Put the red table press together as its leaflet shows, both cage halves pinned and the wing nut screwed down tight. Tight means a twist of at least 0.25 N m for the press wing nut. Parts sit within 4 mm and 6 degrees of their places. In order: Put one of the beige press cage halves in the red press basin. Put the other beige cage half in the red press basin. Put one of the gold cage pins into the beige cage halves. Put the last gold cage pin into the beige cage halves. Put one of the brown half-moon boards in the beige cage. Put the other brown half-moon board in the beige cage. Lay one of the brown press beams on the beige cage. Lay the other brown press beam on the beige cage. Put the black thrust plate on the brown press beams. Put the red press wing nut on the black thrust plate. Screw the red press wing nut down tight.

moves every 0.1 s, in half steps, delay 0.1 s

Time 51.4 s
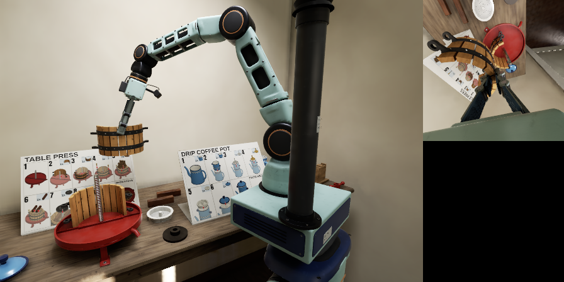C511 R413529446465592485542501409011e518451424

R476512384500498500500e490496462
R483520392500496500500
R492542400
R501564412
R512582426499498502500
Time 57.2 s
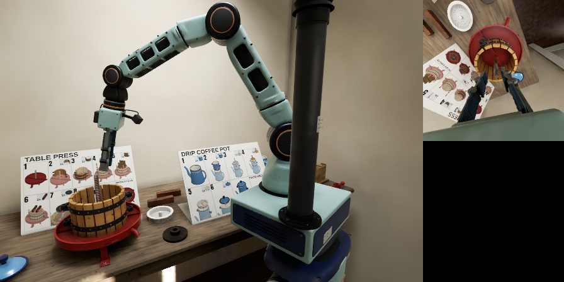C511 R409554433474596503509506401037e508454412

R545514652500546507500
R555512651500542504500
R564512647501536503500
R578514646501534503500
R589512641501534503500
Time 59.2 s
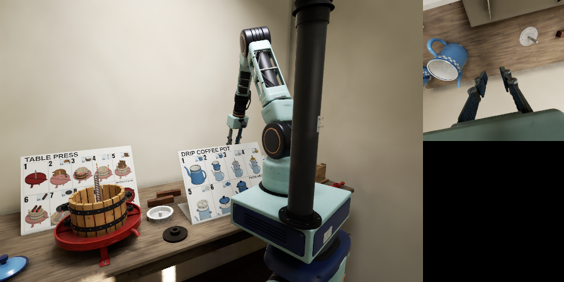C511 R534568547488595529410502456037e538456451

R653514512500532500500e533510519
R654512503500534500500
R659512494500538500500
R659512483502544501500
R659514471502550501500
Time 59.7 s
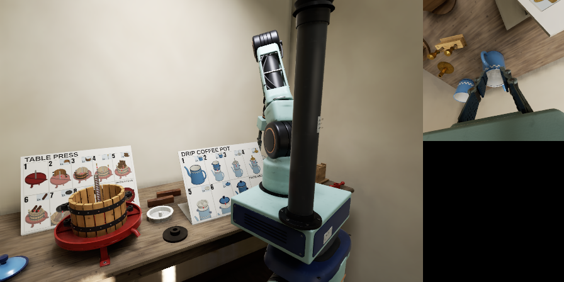C511 R573571547496595532401501485037e547458455

R651512461502554501500
R640512455503556499500
R611510459501548498500
R572506468501534498500
R538502483501520498500
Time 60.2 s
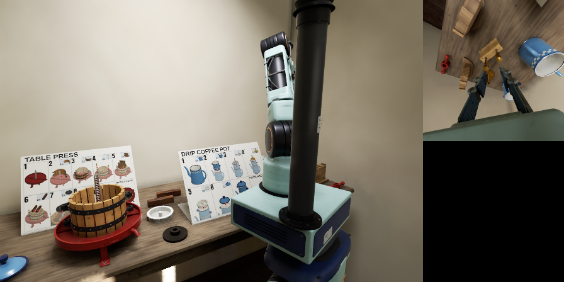C511 R610574536511594532406500533037e556460457

R513500494
hold
hold
hold
hold
R500500500500502500500
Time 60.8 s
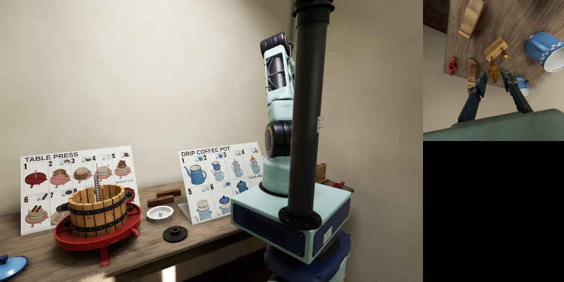C511 R612574535512594531407500536037e556460458

hold
hold
R502516504
R506534510500502500500
R508546514500504500500
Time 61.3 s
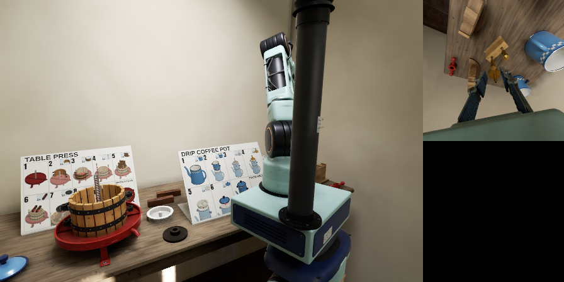C511 R612575536513594531407500537037e556461458

R507550516
R508546514503502499500
R506538513
R504526509500500500500
R501514505
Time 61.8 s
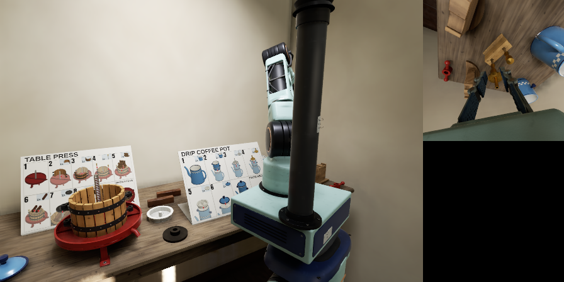C511 R614588540514594532408500540037e559467466

hold
R500500500
R500500500500500500463
hold
hold
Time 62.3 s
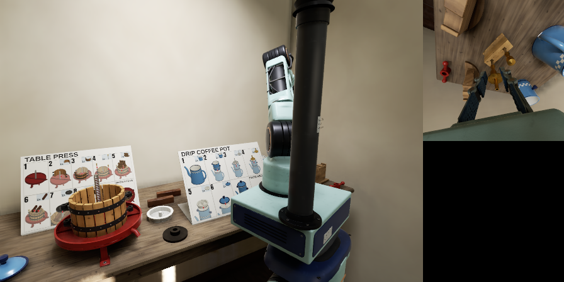C511 R614590540513594531408500539034e560469467

hold
hold
hold
R500498500
R500492500
R500482500
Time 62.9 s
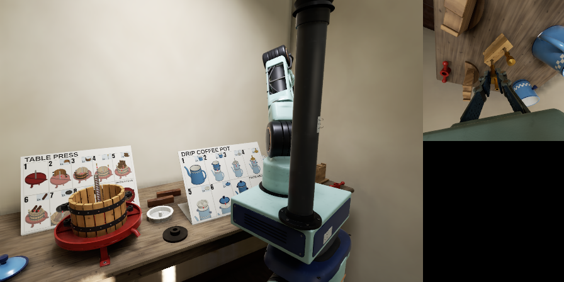C511 R614590540513594531408500539017e560468467

R500468500
R500454500e483484485
R501444498e481480482
R500440500e484480479
R502448501e488484481
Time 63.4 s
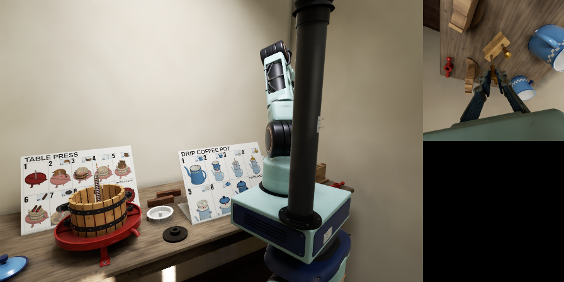C511 R614580540513594531408500539017e557465464

R500460500500500500500e492488486
R500480500
hold
R500500500
hold
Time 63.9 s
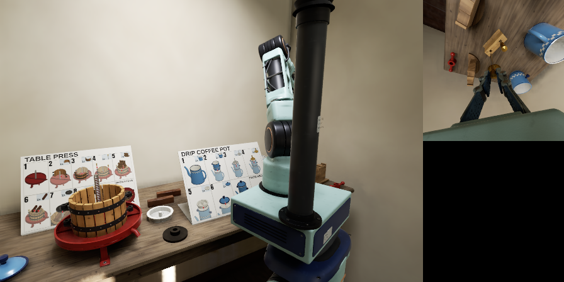C511 R614571540513594531408500539017e555462460

R500496500
R500480500
R497458501
R491432499500498500500
R482418499500494500500
R453422505500484500500
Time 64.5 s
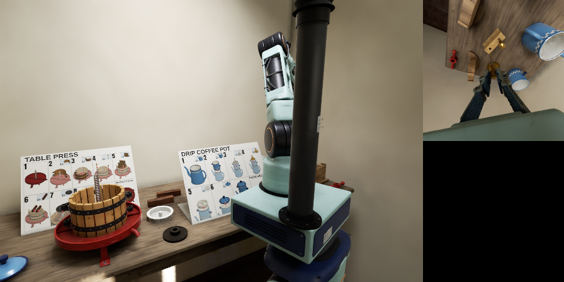C511 R613563540513594532408500539017e554459457

R419444510500474500500
R392472522500466500500
R377490527499462502500
R368498531497462501500
R364498529500464500500
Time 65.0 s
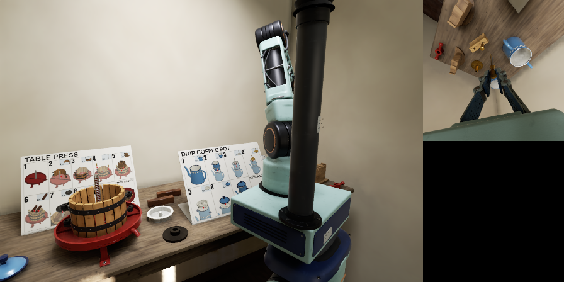C511 R590550544505594534401500514017e548454448

R362496521502468501500
R366496511502472501500
R364496503499472502500
R362498497499474502500
R360496494500474500500
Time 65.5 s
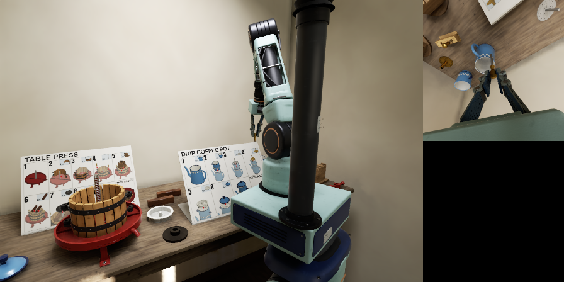C511 R553549549495594534401500485017e540452444

R364496487500476500500e464500486
R365496480499478502500e465500484
R375498475499480502500e471498483
R373498467501478503500
R373498460502478501500
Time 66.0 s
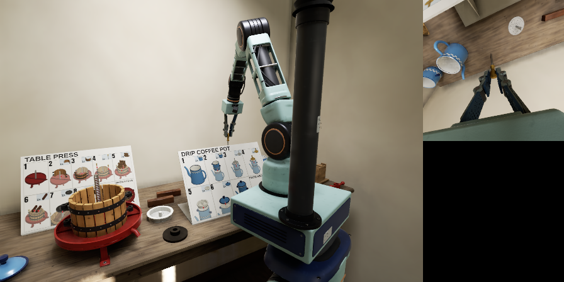C511 R516548544488594531407500464017e531452440

R374496453500480500500
R380496447499482502500
R385496443499480502500
R385496434500480500500
R387496428500480500500
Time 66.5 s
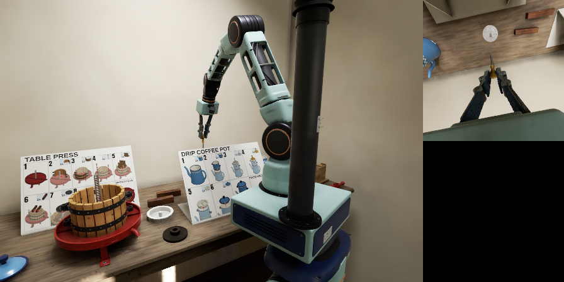C511 R482548531482594529416500446017e525451434

R394498423500480500500
R400496418499480502500
R400496410499480502500
R401496409500480500500
R401498404500478500500
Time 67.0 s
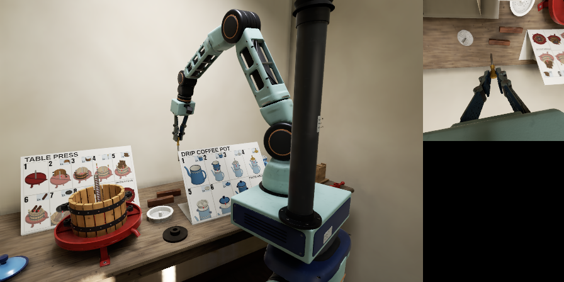C511 R453547509477594525427500432017e520451427

R411498403499478502500
R419498401499478502500
R426496393500476500500
R432496388498474499500
R442496382497472501500
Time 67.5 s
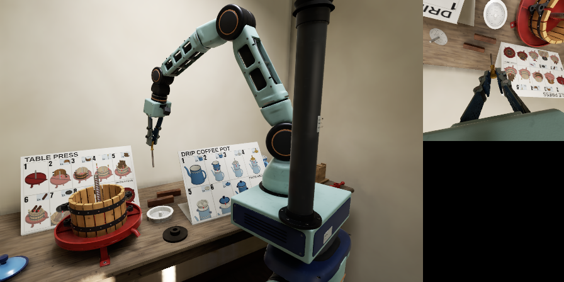C511 R429546482472594520443501418017e516451420

R460496383499472502500e504494465
R481496379500472500500e517488464
R497498380500472500500
R510502397500474500500
R515504420498478499500
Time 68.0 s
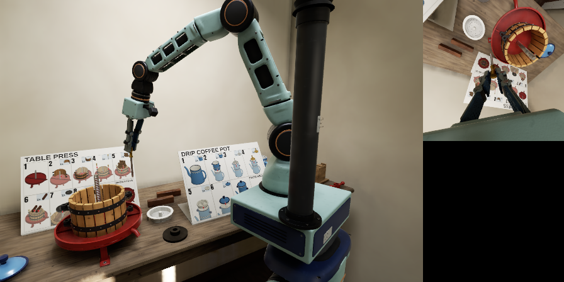C511 R420545449468594512466501406017e519448411

R514506448498486499500
R511506469498492499500
R506504485
R500500496500498500500
hold
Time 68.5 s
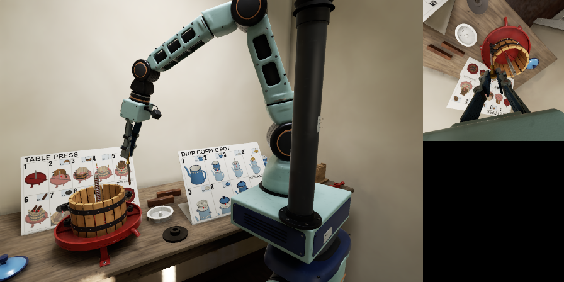C511 R423546436467594508478500402017e524446409

hold
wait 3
R501502498
R498504496
R495508497
R495510497
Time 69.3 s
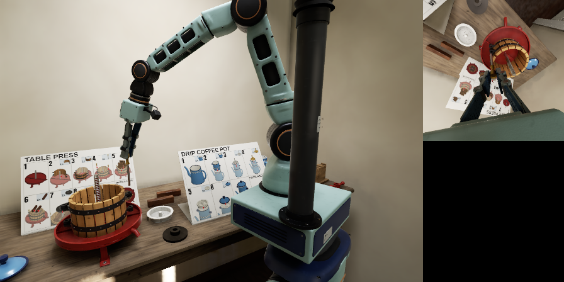C511 R423547435467594508478501402017e524446409

R498510499
R501510498
R500512500
R500512500
R500510500
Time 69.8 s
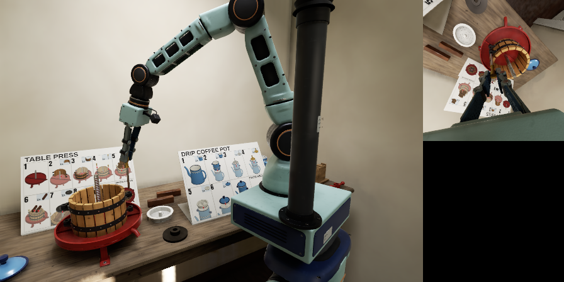C511 R422550435467594508478501402017e522447409

R500510500
R500510500
R500512500
R500512500
R500510500
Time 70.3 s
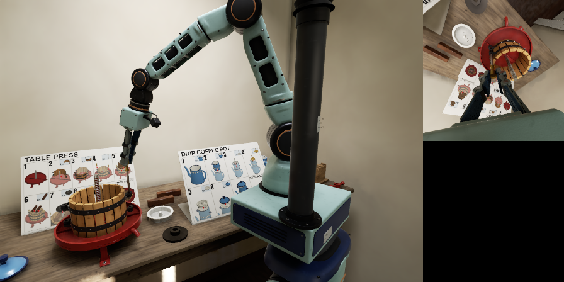C511 R422553435467594508479501402017e521447409

R502508501
hold
R500502500
R500500500
hold
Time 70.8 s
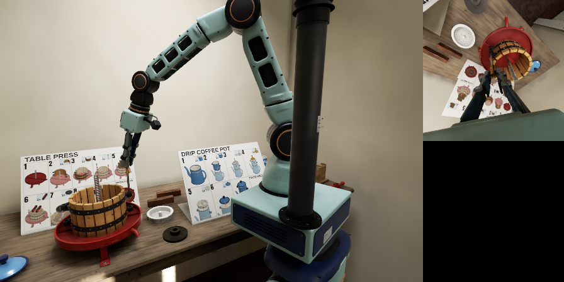C511 R422555435467594508479500402017e520448409

R500504500
R500516500
R500528500
R500536500
R500536500
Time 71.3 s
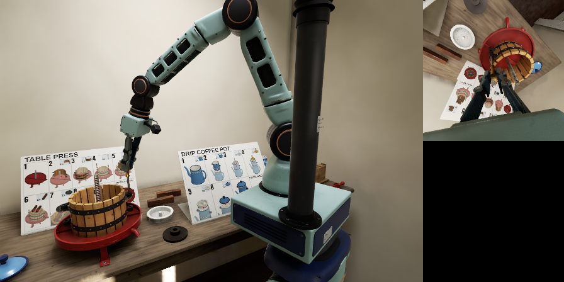C511 R422559435467594508479501402017e519448410

R502536501
R502534501
R500530500
R500528500
R500526500
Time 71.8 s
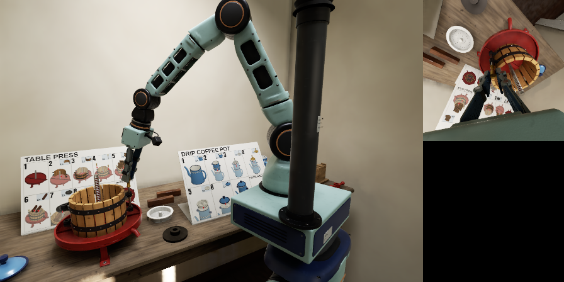C511 R422569435467594508478500402017e514450411

R502522501
R502516501
R500510500
hold
hold
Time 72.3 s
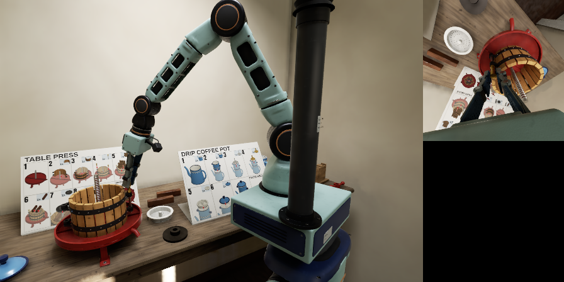C511 R422573435467594508478501402017e511452411

R501500498500500500519
hold
R500500500
hold
hold
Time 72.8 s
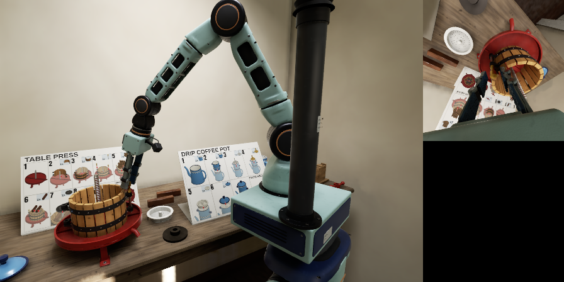C511 R422573435467594508478501402036e511452411

hold
R500498500
R503494499
R507482500
R512464500
R512454512500504500500
R503458534500512500500
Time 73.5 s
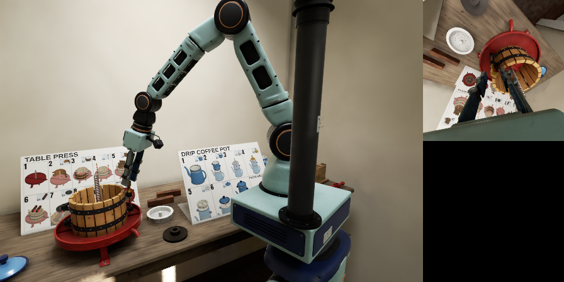C511 R424569435467594508478501402036e514450411

R493470566500520500500
R485488600498526499500
R486500626498532499500
R501506635500534500500
R524508633502532501500
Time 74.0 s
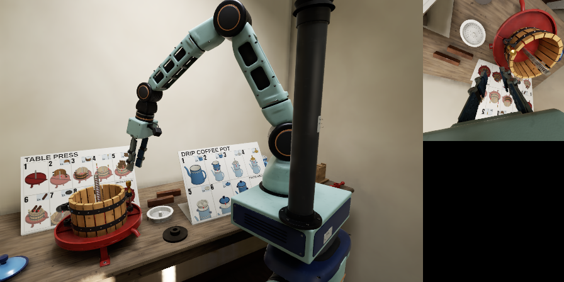C511 R422563456469594513459500409036e512452415

R546506627502530501500
R562506623502528501500
R575506617502526501500
R586506609500526500500e511502528
R590506600500524500500
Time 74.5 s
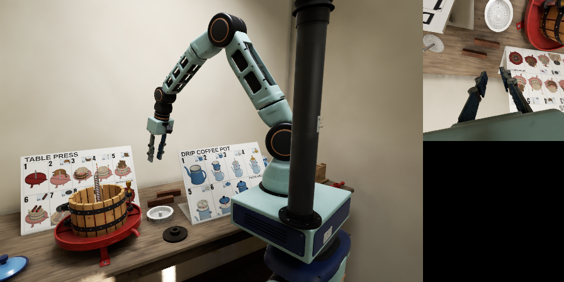C511 R435565490474594522436500423036e511455425

R588506591503522499500
R596506594503522499500
R602508591500522500500
R607508587500524500500
R614506582501524498500
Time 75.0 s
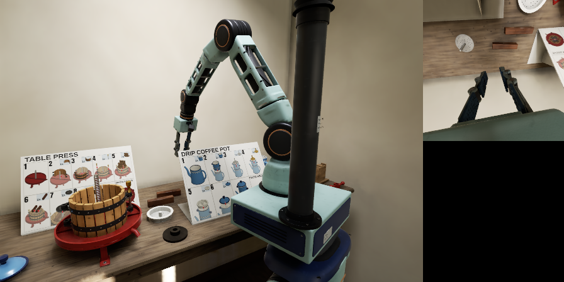C511 R461566517479594527421500439036e516455434

R618506575500522500500
R624506569500522500500
R626506563500522500500
R623506552501522498500
R622506545501522498500
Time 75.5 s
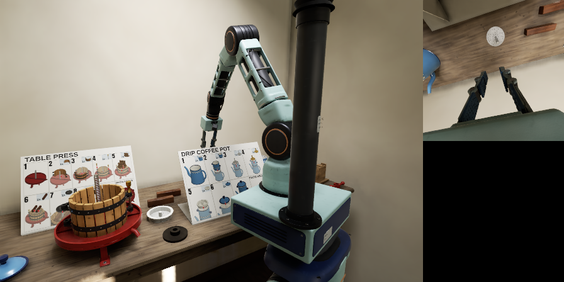C511 R494568537485594530410499457036e524456444

R622506537500522500500
R628506534500524500500
R634508528501524498500
R637508521501524498500
R636506513500526500500e528506519
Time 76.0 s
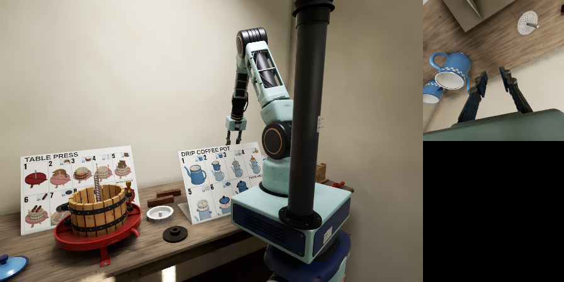C511 R533570548493594533402500480036e536457451

R635506508500528500500e528506516
R634508501501530498500
R640508492501532498500
R637508481500534500500
R628508472500534500500
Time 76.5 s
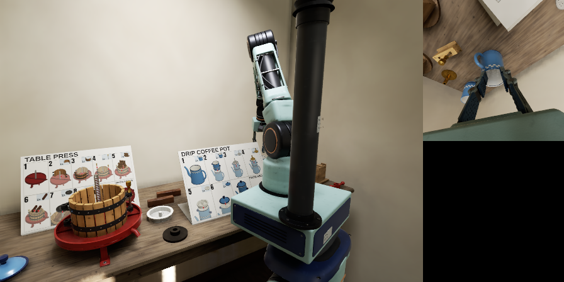C511 R567572549501594534400500505036e543458455

R615508459499534497500
R596508448499534497500
R573506448500530500500
R545506459500520500500
R521504476498510499500
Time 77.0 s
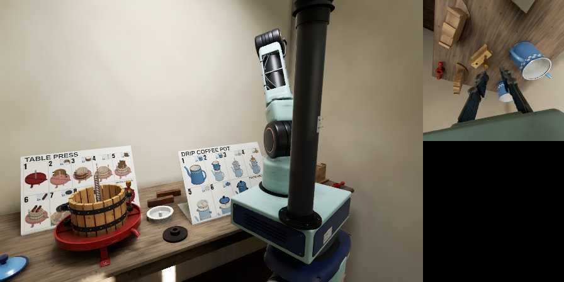C511 R597574536512594532407499537036e550457454

R507500488498504499500
R502500497
hold
hold
hold
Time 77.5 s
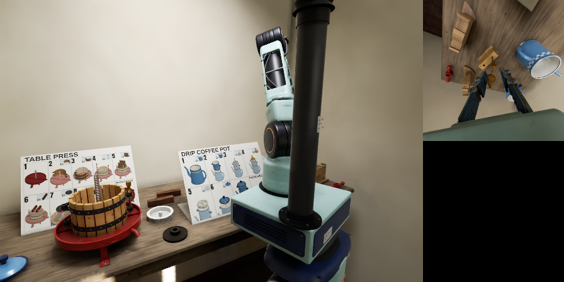C511 R599575534513594531408500540036e550457453

hold
hold
R501514505
R504528509
R507544516501498498500
R506550517
